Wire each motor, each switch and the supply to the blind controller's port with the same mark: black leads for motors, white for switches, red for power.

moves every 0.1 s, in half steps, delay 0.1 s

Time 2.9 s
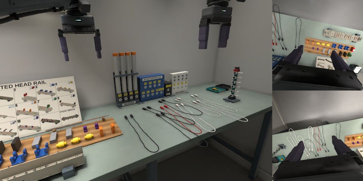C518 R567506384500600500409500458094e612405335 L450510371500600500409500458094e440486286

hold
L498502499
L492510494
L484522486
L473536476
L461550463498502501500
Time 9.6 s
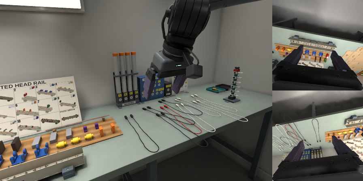C518 R514537355482590539409500458094e601467349 L401540301490597523409500458094e452502215

B540469500
B545466501
B548464501
B550462500
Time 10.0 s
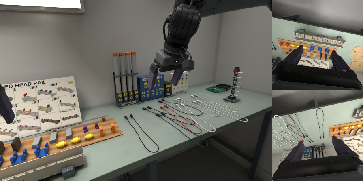C518 R519537379482590539409500458094e606467373 L406540325490597523409500458094e458502239

B553460500
B555458500
B555458500
B555458500
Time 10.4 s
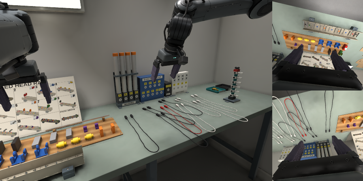C518 R526537409482590540409500458094e612467402 L413540355490597523409500458094e464502269

R499500498 B554458500
B553459501
B551462501
B548464500
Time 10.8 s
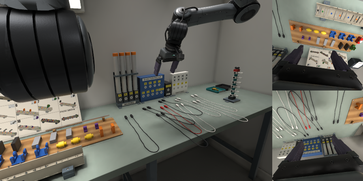C518 R532537438482590539409500458094e618467432 L419540384490597523409500458094e471502298

B544466500
B540469500
B536473500
B531477500
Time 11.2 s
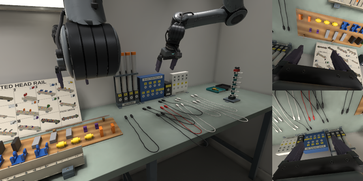C518 R537537460482590539409500458094e623467454 L424540406490597523409500458094e475502320

B525481500
B519485500
B513490500
B507495500
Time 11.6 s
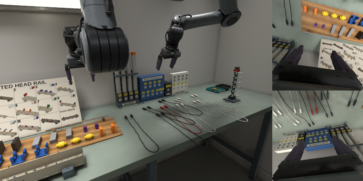C518 R539537472482590539409500458094e626467465 L427540418490597523409500458094e478502331

hold
hold
hold
hold
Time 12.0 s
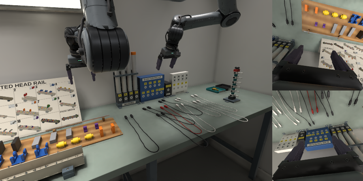C518 R539537472482590539409500458094e626467466 L427540418490597523409500458094e478502332

hold
R500504500 L500504500
R500516500e500516500 L500516500e500516500
R500532500e498534501 L500532500e498534499
R500546500e504540499 L500546500e502542501
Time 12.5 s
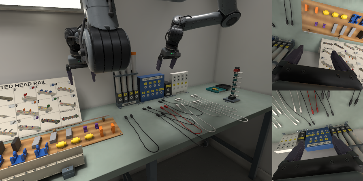C518 R539540472482590539409500458094e626470466 L427543418490597523409500458094e478506332

R500552500e509536496 L500552500e512542505
R502548499e507538496 L500548500e509540504
R500540500e502540499 L498540501e499540498
R498538501e500540500 L498536501e495540497
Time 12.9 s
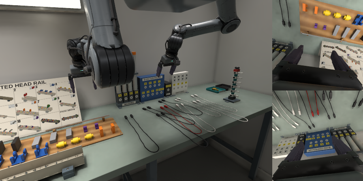C518 R539551472482590539409500458094e627479465 L427554418490597523409500458094e480515333

R500536500e498540501 L500534500e495540497
R502524499e491542504 L500524500e486538493
R500508500e491524504 L500510500
hold
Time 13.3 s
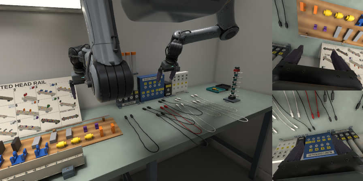C518 R539557472482590539409500458094e626487466 L427560418490597523409500458094e478522332

L502500499
hold
hold
R510512499500502500460
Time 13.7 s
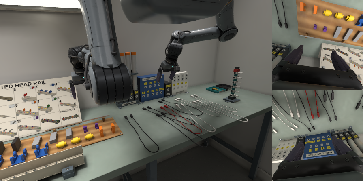C518 R539557472482590539409500458094e626486466 L427560418490597523409500458094e478522332

R521524501500504500460
R533536500500506500460
R539544500500506500460
R549550504500508500460
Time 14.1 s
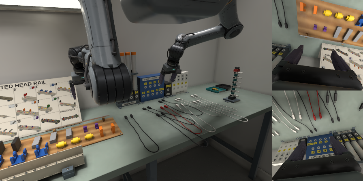C518 R545563472484590540408500461067e634480462 L427560418490597523409500458094e478522332

R559562505501510502460
R570572506501512502500
R576576505500512500500
R574576505500512500500
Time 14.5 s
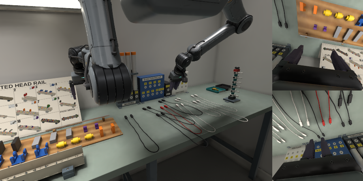C518 R558578473487590541405500469020e640477458 L427560418490597523409500458094e478522332

R567572505501512502500
R556560502501510502500
R539544500500506500500
R525528502502504499500
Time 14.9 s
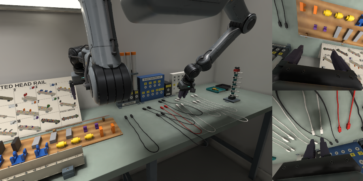C518 R572592474490590542403500477020e641479455 L427560418490597523409500458094e478522332

hold
R502502499
hold
hold
R497512505
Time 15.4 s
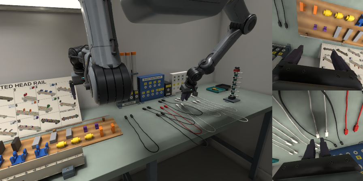C518 R574595474490590543402500478020e641479455 L427560418490597523409500458094e478522332

R495526512e486514510
R494536516
R496540516
R498538509
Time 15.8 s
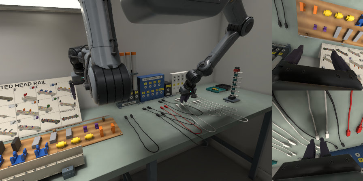C518 R573601477490590543402500478020e637484456 L427560418490597523409500458094e478522332

R499528502
R501514502
hold
hold
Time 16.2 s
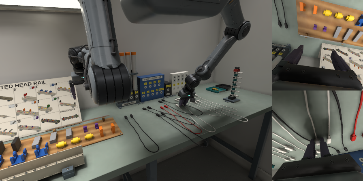C518 R573606478490590543402500478020e635487456 L427560418490597523409500458094e478522332

hold
R499500498498500501480
hold
hold
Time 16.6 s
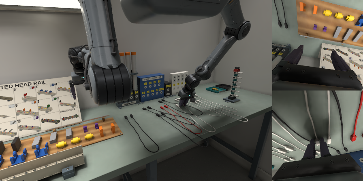C518 R573606477490590542402500478020e636486456 L427560418490597523409500458094e478522332

hold
hold
hold
R502500493
R506498482
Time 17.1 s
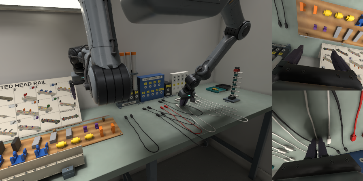C518 R573606477490590542402500478012e636486456 L427560418490597523409500458094e478522332

R508488475
R510472475
R516466504499498498500
R526474551502494499500
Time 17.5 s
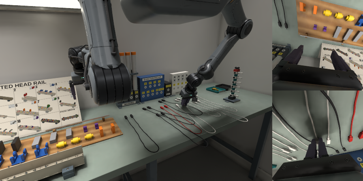C518 R575602472490590542403500478012e639482455 L427560418490597523409500458094e478522332

R532480583500492500500
R536482592500490500500
R536484596500490500500
R535486594500490500500
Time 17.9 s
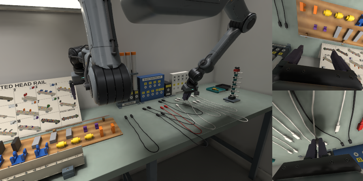C518 R582597490488590542404500471012e642474457 L427560418490597523409500458094e478522332

R535486594500492500500e498476517
R537486594500492500500
R537484596500490500500
R537484594500490500500
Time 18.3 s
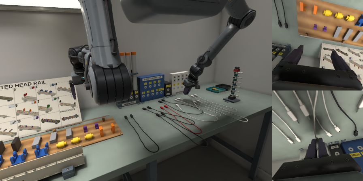C518 R590594511485590541406500465012e641470460 L427560418490597523409500458094e478522332

R532486589500492500500
R526490582500494500500
R517496566499494498500
R505504544
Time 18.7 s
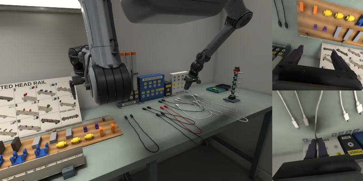C518 R597592530482590539409500459012e638471464 L427560418490597523409500458094e478522332

R498508523
hold
hold
R500500500
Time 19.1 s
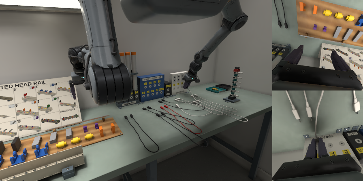C518 R597593535482590539409500458012e636473465 L427560418490597523409500458094e478522332

hold
R497498503
R496496507
R493496514
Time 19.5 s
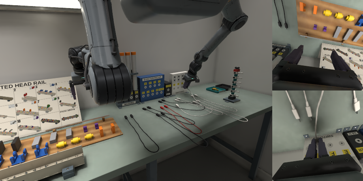C518 R596592536482590539409500458012e636473466 L427560418490597523409500458094e478522332

R492498517
R491498519501500502500
R486496526505500503500
R486494533
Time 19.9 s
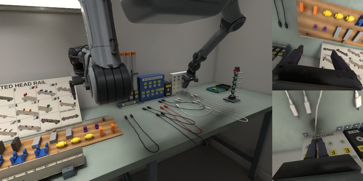C518 R595592538482590539409500458012e634474467 L427560417490597523409500458094e478522332

R484492533505500503500
R485492537507500502500
R484492535
hold
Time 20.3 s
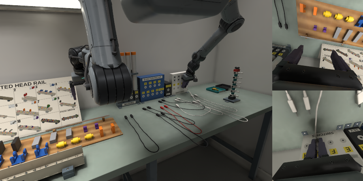C518 R595592540482591538409500458012e633475468 L427560417490597522409500458094e478522332

hold
hold
R491492521
R495494514505502503500
R497496505502500501500
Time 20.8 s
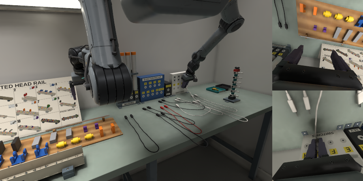C518 R595592540482590539409500458012e633475467 L427560417490597522409500458094e478522332

R499498498
R501498498502500501500
hold
hold
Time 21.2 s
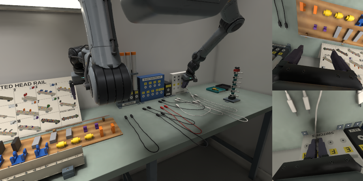C518 R595592540482590539409500458012e633475467 L426560418490597523409500458094e478522332

R501498498500500500510
R501498498500500500508
hold
hold
hold
